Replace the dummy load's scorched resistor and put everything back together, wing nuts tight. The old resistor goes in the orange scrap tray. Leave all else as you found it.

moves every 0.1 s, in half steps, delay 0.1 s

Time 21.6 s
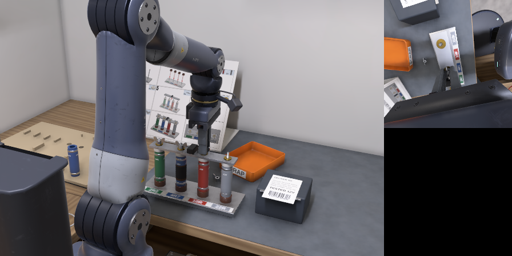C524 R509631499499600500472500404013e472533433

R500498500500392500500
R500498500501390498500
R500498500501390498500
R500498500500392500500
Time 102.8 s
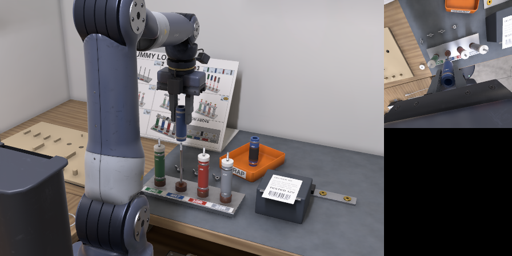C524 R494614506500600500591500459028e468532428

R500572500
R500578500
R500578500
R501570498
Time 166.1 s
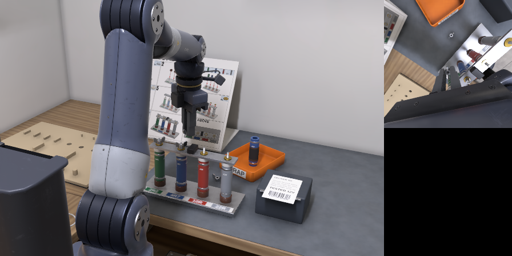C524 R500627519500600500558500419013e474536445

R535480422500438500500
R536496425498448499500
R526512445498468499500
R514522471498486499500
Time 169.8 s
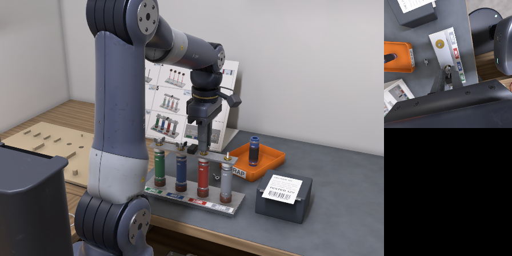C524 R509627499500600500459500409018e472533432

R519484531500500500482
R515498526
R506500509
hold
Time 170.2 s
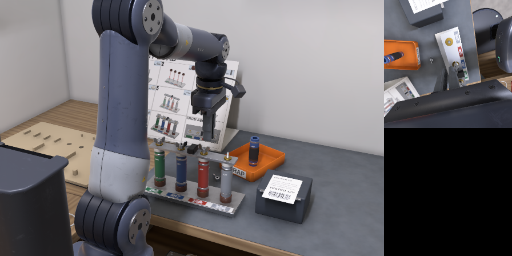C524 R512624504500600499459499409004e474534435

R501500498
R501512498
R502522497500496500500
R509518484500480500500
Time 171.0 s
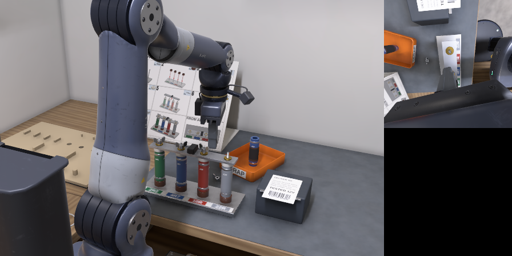C524 R514627498500600500484500401000e473534433

R468498476500456500500
R460498493500456500500
R460500510500456500500
R470500527500456500500
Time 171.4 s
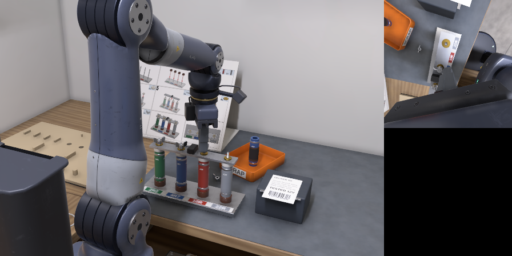C524 R507627495500600500517500402000e470532428

R483500537500456500500
R500500540502456501500
R517500537500456503500
R533498527500456500500
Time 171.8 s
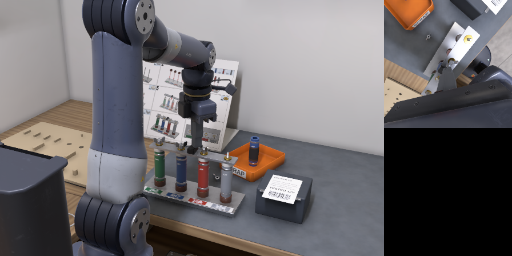C524 R505628502500600500549500413000e471533432

R540498512501456498500
R542500491502456501500
R536500475500456500500
R523500462501456498500
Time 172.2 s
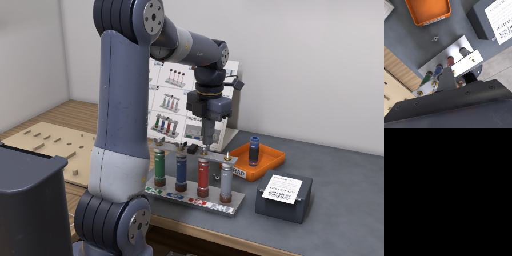C524 R512628503499600500575501434000e474534436

R504500458500456500500
R486500462500456500500
R474500468498456499500
R463498483500458500500
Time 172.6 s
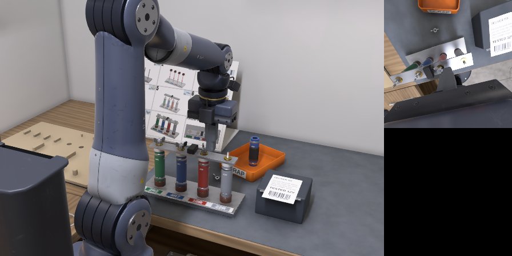C524 R512628495499600500592501462000e472533431

R460500500500456500500
R463500517500456500500
R472500531500456500500
R490500540499456502500
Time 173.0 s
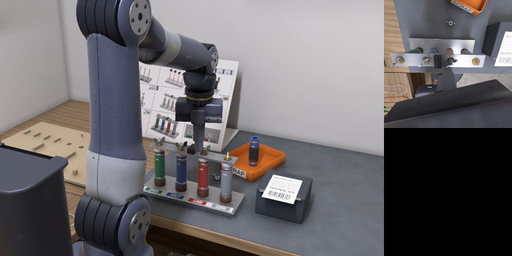C524 R505628497500600500600500494000e469532428

R509500542499456502500
R525498533502456501500
R536498519502456501500
R542498504501456498500
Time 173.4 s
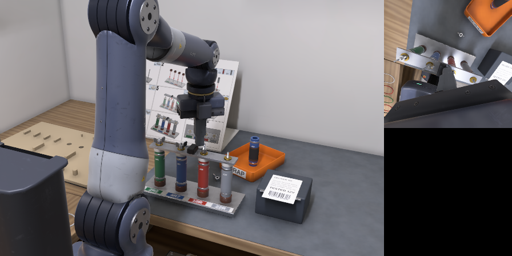C524 R507628504499600500596501527000e472534434

R541500485501456498500
R528500469500456500500
R515500459500456500500
R496500458501456498500
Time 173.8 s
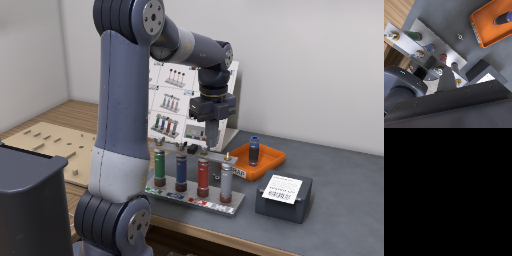C524 R514628501499600500582501557000e474534435

R480500463500456497500
R467500473498456499500
R460500488497456500500
R460500508499456502500
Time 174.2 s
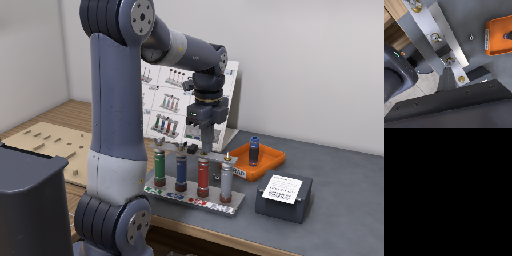C524 R509628494500600500559500581000e470533429

R468500523499456502500
R481498536500456500500
R498498540500456500500
R517500537502456501500
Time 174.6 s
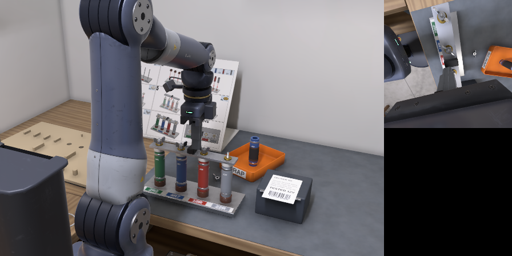C524 R504628499500600499529501596000e470533430

R532500531502456501500
R539500511502458501500
R541500495501456498500
R537500477501456498500
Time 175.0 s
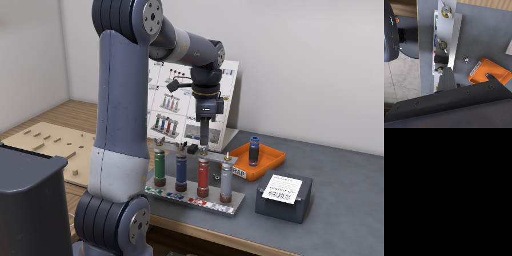C524 R510628504499600500496500600000e474534436

R525500466500460500500
R508500459500474500500
R491498458
R474498468
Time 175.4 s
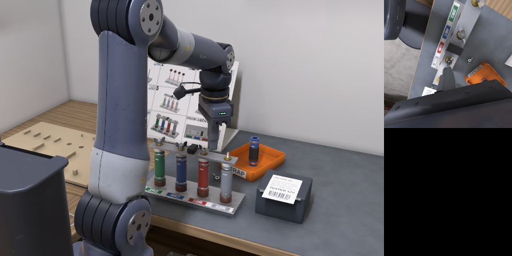C524 R514628498499600500472500596000e473533433

R465498479498502499518
R475486494
R488476509
R501478523
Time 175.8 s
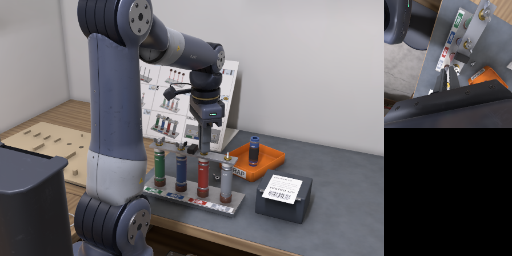C524 R509626495500600500473500596014e470533428

R504490528
R503496522
hold
hold
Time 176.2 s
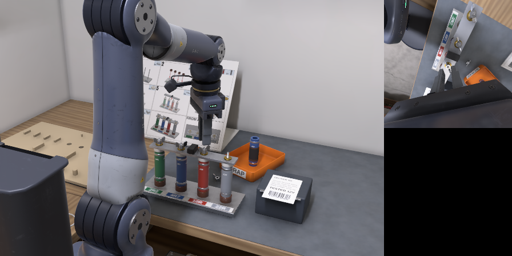C524 R509624500500600499473500596018e471533431

hold
R501514498
R500528497
R498532499
R500526500
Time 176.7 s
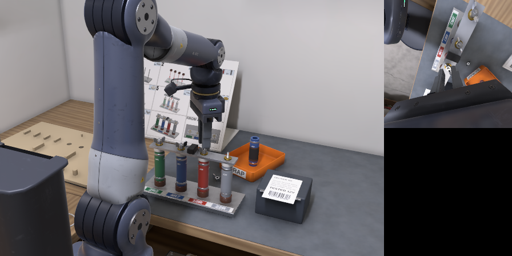C524 R509627499500600499473500596018e472533432

R501514498
hold
hold
R500500500500500500482
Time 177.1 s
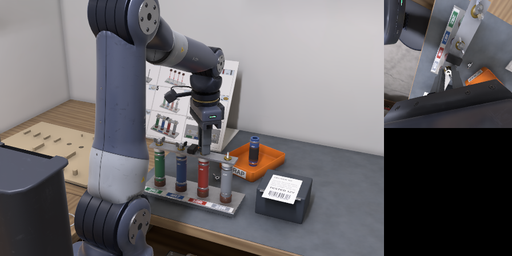C524 R509631499500600499473500596018e472533433

hold
hold
hold
R501500498500506500500
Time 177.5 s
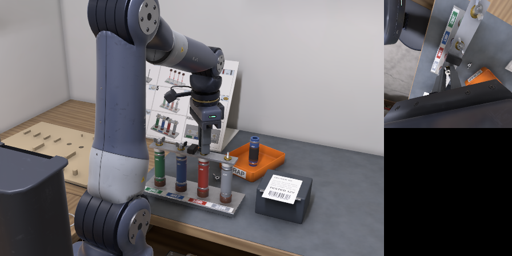C524 R509631499500600500473500596013e472533433

R501500498500542500500
R501500498500580500500
R501500498500598500500
R501500498500600500500
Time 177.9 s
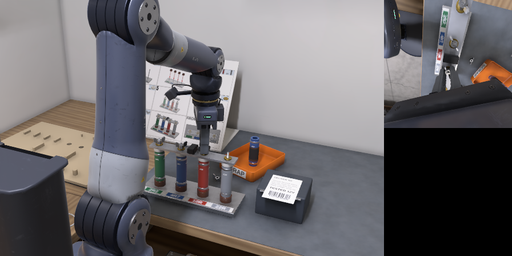C524 R509631499500600500503500600013e472533433

R501500498500602500500
R501500498500602500500
R501500498500602500500
R501500498500602500500
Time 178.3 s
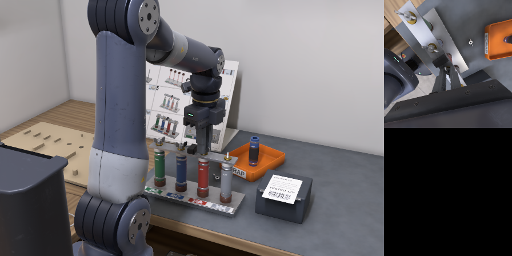C524 R509631499500600500571501570013e472533433

R501500498500602500500
R501500498500600500500
R501500498500600500500
R501500498500602500500
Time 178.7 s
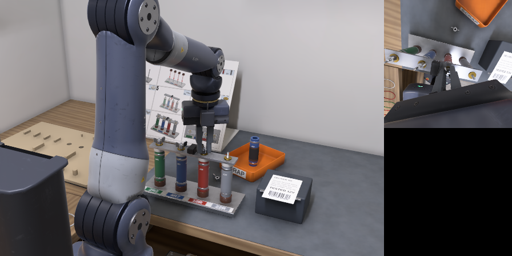C524 R509631499500600500600500502013e472533433

R501500498500600500500
R501500498500600500500
R501500498500602500500
R501500498500602500500
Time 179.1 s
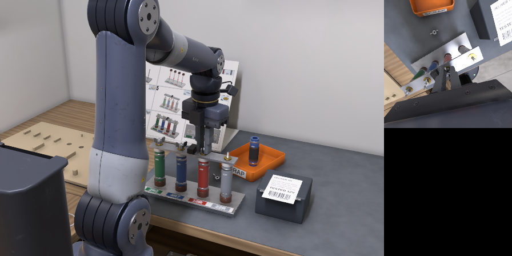C524 R509631499500600500574500432013e472533433

R501500498500602500500
R501500498500602500500
R500500497500602500500
R500500497500594500500
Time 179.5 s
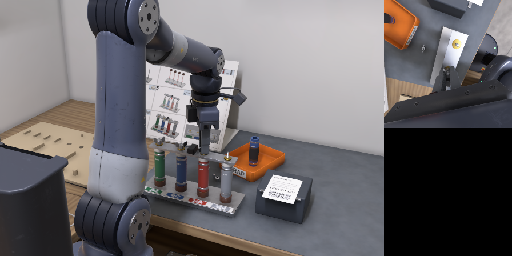C524 R509631499500600500507500400012e472533433

R501500498500560500500
hold
R501500498500506500500
hold
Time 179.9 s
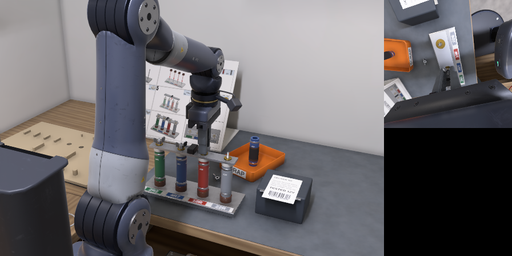C524 R509631499500600500463500407012e472533433

hold
R501500498500500500512
hold
hold
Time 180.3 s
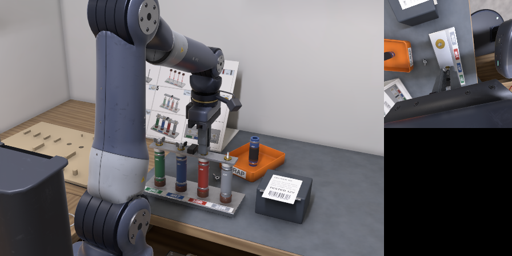C524 R509631499500600500463500407014e472533433

hold
R498494499
R498476499
R502456504
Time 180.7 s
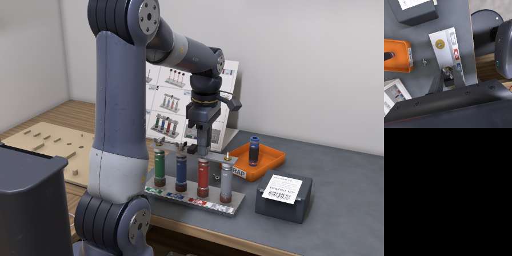C524 R509631499500600500462500407024e472533433

R512452524500502500500
R523462549
R532498568
R536536576500502500500
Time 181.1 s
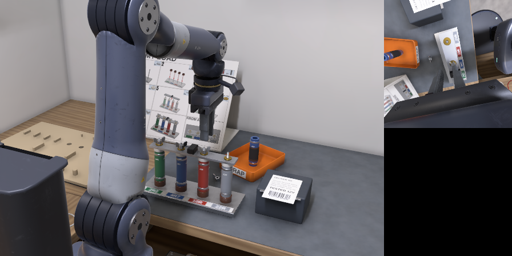C524 R511622505500600500462500408024e473534435

R532568568
R525584553502502501500
R517594537502502501500
R512600524501502498500
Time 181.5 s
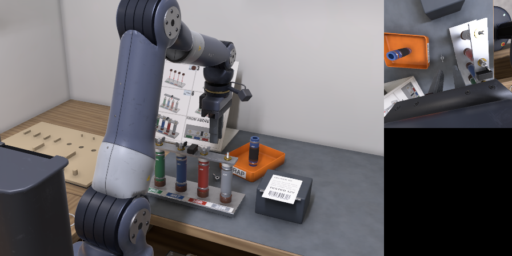C524 R518634519499600499460499408024e482540451

R507598515501502498500
R504586508
R503558502
R501532498
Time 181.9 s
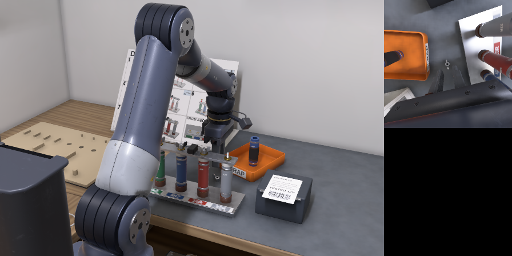C524 R520655523500600499459499409024e488546463

hold
R498502499
hold
hold
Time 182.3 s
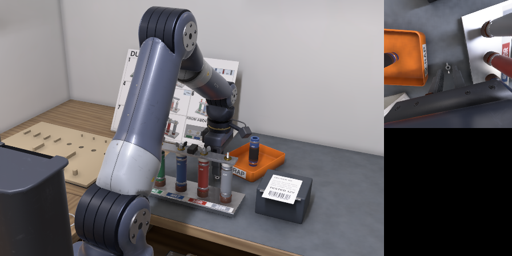C524 R520659524500600500459500409024e489548464

R500514497
R500528497
R501532498
R500526500
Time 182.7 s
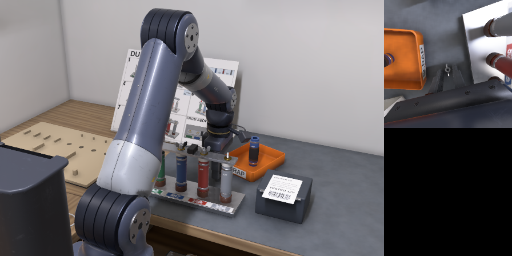C524 R520663523500600500459500409024e489549466

R498514499
hold
R500498497
R500498497500500500476
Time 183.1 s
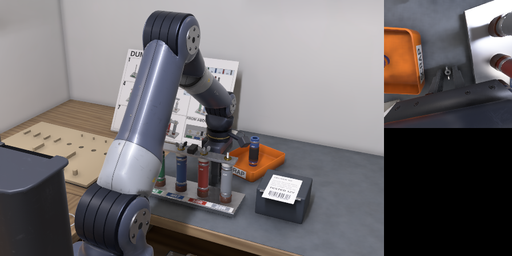C524 R520666523500600500459500409024e490550468

hold
hold
hold
hold
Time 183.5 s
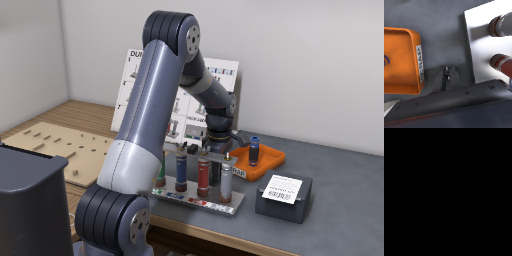C524 R520666523500600500459500409013e490550467

hold
R501474498500494500500
R501448496500484500500
R500428493502462501500
R501418488500440500500
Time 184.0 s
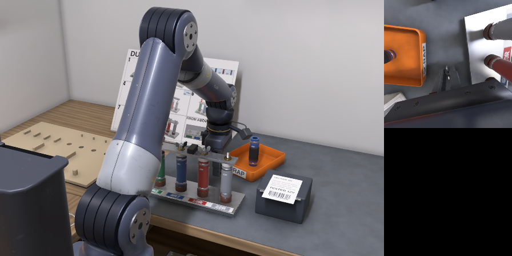C524 R520659523500600500468500405013e489548465

R501412481500428500500
R502416474500426500500
R505418466500426500500
R507424460500428500500
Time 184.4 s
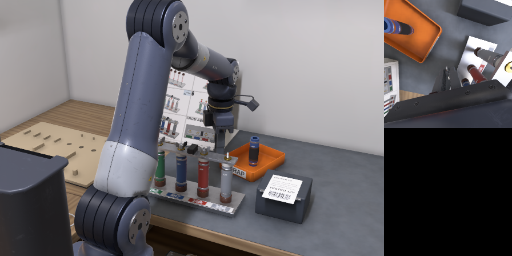C524 R520640519500600500520500402013e484542455

R507428450500426500500
R507436440498426499500
R507448436498430499500
R509460434498434499500
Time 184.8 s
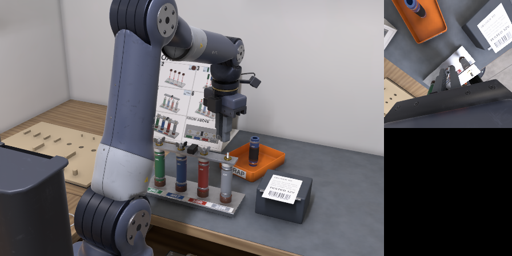C524 R522626508500600500568500427012e479536443

R507478436499446502500
R508494442499458502500
R506514458498474499500
R505524474498488499500
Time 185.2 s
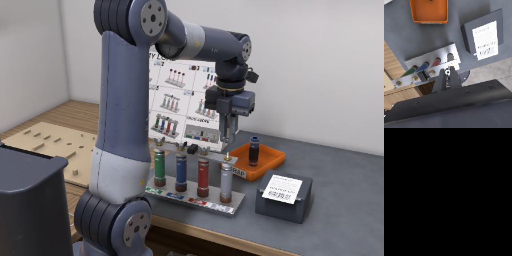C524 R524622495499600500590501457012e475534433

R502518487
hold
hold
hold
R500506500
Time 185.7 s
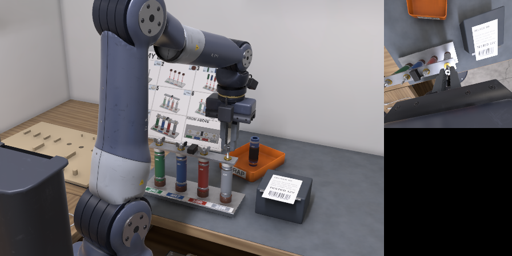C524 R524625493500600500591500459012e475533432

R500514500
R499518502
R499514502
R500510500
